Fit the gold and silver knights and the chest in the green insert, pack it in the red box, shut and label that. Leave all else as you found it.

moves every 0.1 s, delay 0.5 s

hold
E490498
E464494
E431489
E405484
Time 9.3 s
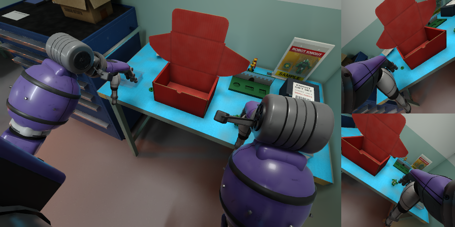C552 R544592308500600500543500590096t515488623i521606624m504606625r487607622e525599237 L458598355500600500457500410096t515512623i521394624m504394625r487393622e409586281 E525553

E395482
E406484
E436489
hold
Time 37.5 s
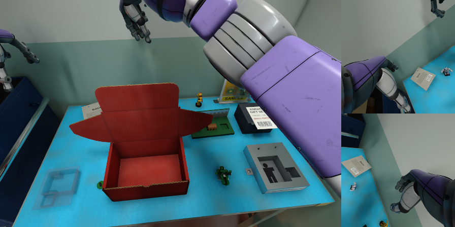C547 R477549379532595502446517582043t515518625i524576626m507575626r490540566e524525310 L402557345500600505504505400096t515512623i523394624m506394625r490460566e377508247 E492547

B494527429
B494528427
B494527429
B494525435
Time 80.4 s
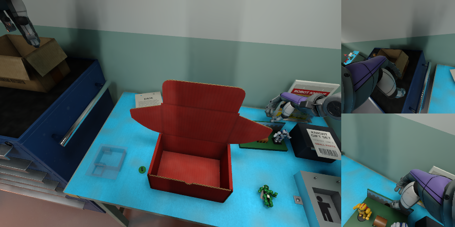C547 R591611354475596510510492599025t515527624i523567625m506567625r490540566e618545256 L408544362510599489563485424034t515478624i523429626m506429625r490460566e398505277 E492547

Re488531495
Re485533496
R500500500e487524497
Re494511499
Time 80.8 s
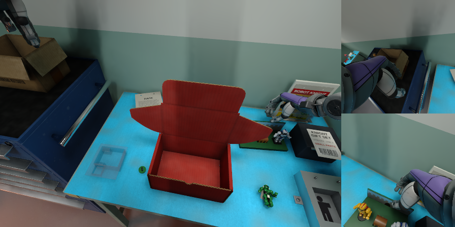C547 R591611354475596510510492599025t515527624i523567625m506567625r490540566e616555253 L408544362510599489563485424034t515478624i523429626m506429625r490460566e398505277 E492547

hold
hold
hold
R497509501
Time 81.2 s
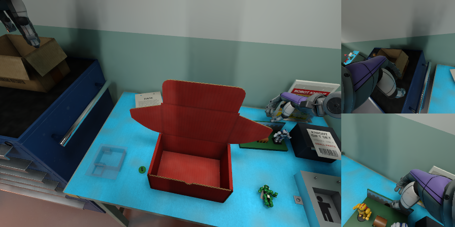C547 R591611354475596510510492599025t515527624i523567625m506567625r490540566e610567251 L408544362510599489563485424034t515478624i523429626m506429625r490460566e398505277 E492547

R495519503
R494523504
R495523504501501500500
R494522504
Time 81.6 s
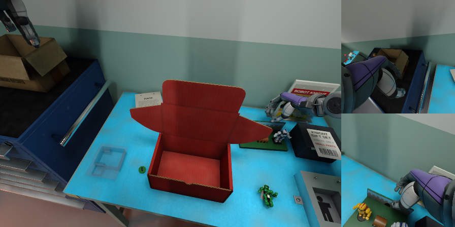C547 R592611354475596510510492599025t515527624i523567625m506567625r490540566e610568251 L408544362510599489563485424034t515478624i523429626m506429625r490460566e398505277 E492547

R494520504
R496513502
R499504501
R501500500500501500500
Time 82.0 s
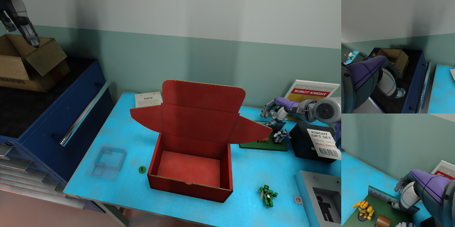C547 R589620356475596511510492599025t515527624i523567625m506567625r490540566e607572252 L408544362510599489563485424034t515478624i523429626m506429625r490460566e398505277 E492547

Rt500503500i500497500m500497500
R500500500t500505500i500495500m500495500
Rt500505500
Rt500505500i500495500m500495500
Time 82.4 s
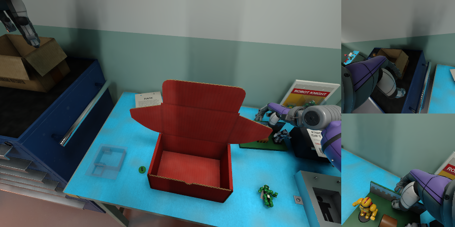C547 R588626357475596511510491599025t515527624i523567625m506567625r490540566e604575253 L408544362510599489563485424034t515478624i523429626m506429625r490460566e398505277 E492547

Rt500505500i500495500m500495500
Rt500505500i500495500m500495500
Rt499505500i500495500m500495500
Rt499505500i500495500m500495500
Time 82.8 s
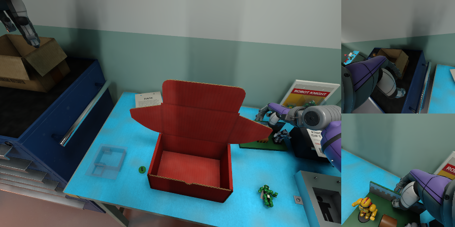C547 R588626357475596511511491599017t515531625i523563625m506563625r490540566e604576253 L408544362510599489563485424034t515478624i523429626m506429625r490460566e398505277 E492547

Rt499500500i500495500m500495500
Rt500498500i500494500m500495500
Rt501507498i499497499m500498499
Rt502520493i498494497m499495496r500500498
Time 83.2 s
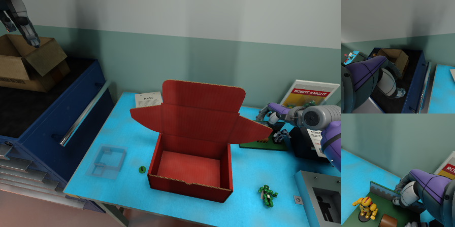C547 R588626357475596511511491599006t515536625i524558626m506557625r490540566e604576254 L408544362510599489563485424034t515478624i523429626m506429625r490460566e398505277 E492547

Rt503530487i497491495m499491494r500500497
Rt504529487i497488494m499489493
Ri497486494m499487493r500500497
Rt504526488r500500497
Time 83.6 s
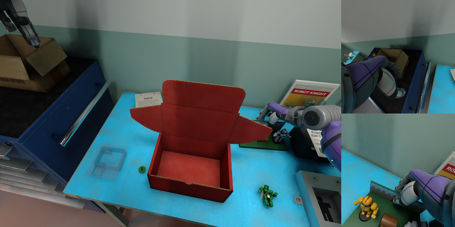C547 R588625357475596511511491599001t515536625i524552626m506552626r490540566e604576254 L408544362510599489563485424034t515478624i523429626m506429625r490460566e398505277 E492547

hold
Rt504526488r500500497
hold
R500499500r500501497
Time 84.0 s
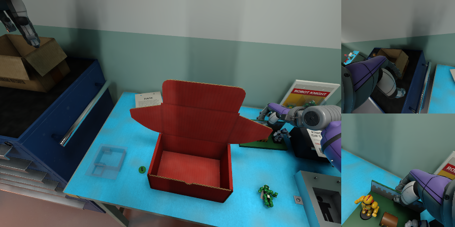C547 R588626357475596511511491599000t515541624i522554625m506554625r490540563e604576253 L408544362510599489563485424034t515478624i523429626m506429625r490460566e398505277 E492547

R500495500
R500490500
R500485499t503526488r500501499
R500480500
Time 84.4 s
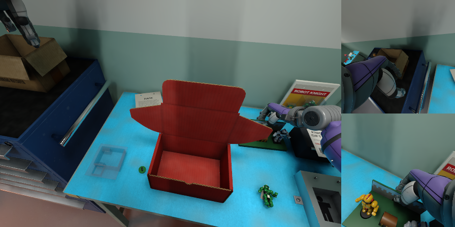C547 R588626357475596511511491599000t514541624i522554625m504553625r490540559e604576253 L408544362510599489563485424034t515478624i523429626m506429625r490460566e398505277 E492547

R501477500
R500476500r500501499
R500485500
R500495500
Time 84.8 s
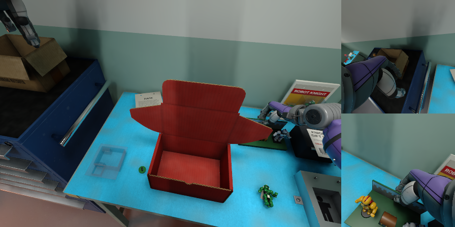C547 R588622357475596511511491599000t514540624i522554625m504553625r490541557e605574253 L408544362510599489563485424034t515478624i523429626m506429625r490460566e398505277 E492547

hold
hold
R491482506500499500500
R482464513
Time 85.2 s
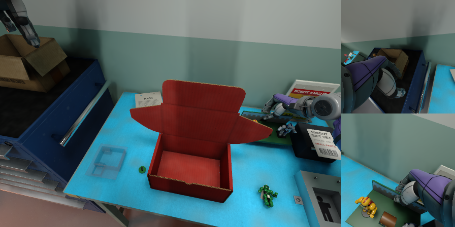C547 R588613357475596511511491599000t514540624i522554625m504553625r490542556e607571253 L408544362510599489563485424034t515478624i523429626m506429625r490460566e398505277 E492547

R479455516500499500500
R478456516500498500500
R478457516
R479458515501499500500
